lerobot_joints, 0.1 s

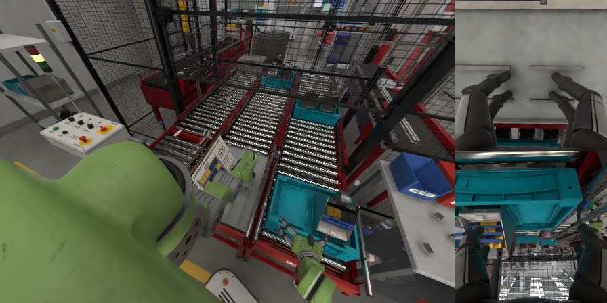R joints -30 -26 6 128 151 69 82, 445 -29 217, 73 26 -63, -33 94 0, 126, tips 19 -83 142, 18 82 142, -18 83 141, -18 -82 142. L joints 16 32 15 26 154 86 -22, 576 342 21, -1 0 -100, 94 33 0, 66, tips 19 41 146, 18 -41 147, -18 -41 146, -18 41 147. Torso joints 846. Base. Head 43 46. Camera 93 56 894, 51 48 -72, 68 -73 0
{"right_j1.pos": -29.9, "right_j2.pos": -25.6, "right_j3.pos": 6.4, "right_j4.pos": 128.4, "right_j5.pos": 151.5, "right_j6.pos": 69.2, "right_j7.pos": 82.4, "right_grip.pos": 100, "right_thumb_x.pos": 18.8, "right_thumb_y.pos": -82.9, "right_thumb_z.pos": 141.9, "right_index_x.pos": 18.4, "right_index_y.pos": 82.3, "right_index_z.pos": 141.9, "right_middle_x.pos": -18.4, "right_middle_y.pos": 83.1, "right_middle_z.pos": 141.4, "right_ring_x.pos": -18.4, "right_ring_y.pos": -82.4, "right_ring_z.pos": 141.8, "left_j1.pos": 16.1, "left_j2.pos": 31.6, "left_j3.pos": 15.1, "left_j4.pos": 25.9, "left_j5.pos": 154.5, "left_j6.pos": 86.4, "left_j7.pos": -21.6, "left_grip.pos": 52, "left_thumb_x.pos": 18.7, "left_thumb_y.pos": 41.0, "left_thumb_z.pos": 146.1, "left_index_x.pos": 18.4, "left_index_y.pos": -40.7, "left_index_z.pos": 146.6, "left_middle_x.pos": -18.4, "left_middle_y.pos": -40.8, "left_middle_z.pos": 146.5, "left_ring_x.pos": -18.4, "left_ring_y.pos": 40.7, "left_ring_z.pos": 146.5, "t1.pos": 846.2, "forward.pos": 0.0, "left.pos": 0.0, "turn_left.pos": 0.0, "pan.pos": 43.0, "tilt.pos": 45.8}

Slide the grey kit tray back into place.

{"right_j1.pos": -29.9, "right_j2.pos": -25.7, "right_j3.pos": 6.4, "right_j4.pos": 128.4, "right_j5.pos": 151.5, "right_j6.pos": 69.1, "right_j7.pos": 82.4, "right_grip.pos": 100, "right_thumb_x.pos": 18.8, "right_thumb_y.pos": -82.8, "right_thumb_z.pos": 141.9, "right_index_x.pos": 18.4, "right_index_y.pos": 82.4, "right_index_z.pos": 141.8, "right_middle_x.pos": -18.4, "right_middle_y.pos": 82.9, "right_middle_z.pos": 141.5, "right_ring_x.pos": -18.4, "right_ring_y.pos": -82.3, "right_ring_z.pos": 141.9, "left_j1.pos": 16.3, "left_j2.pos": 31.9, "left_j3.pos": 14.6, "left_j4.pos": 25.8, "left_j5.pos": 154.7, "left_j6.pos": 85.8, "left_j7.pos": -21.6, "left_grip.pos": 52, "left_thumb_x.pos": 18.7, "left_thumb_y.pos": 41.1, "left_thumb_z.pos": 146.1, "left_index_x.pos": 18.4, "left_index_y.pos": -41.0, "left_index_z.pos": 146.6, "left_middle_x.pos": -18.4, "left_middle_y.pos": -41.1, "left_middle_z.pos": 146.5, "left_ring_x.pos": -18.4, "left_ring_y.pos": 41.2, "left_ring_z.pos": 146.5, "t1.pos": 846.2, "forward.pos": 0.0, "left.pos": 0.1, "turn_left.pos": 0.0, "pan.pos": 43.0, "tilt.pos": 45.8}
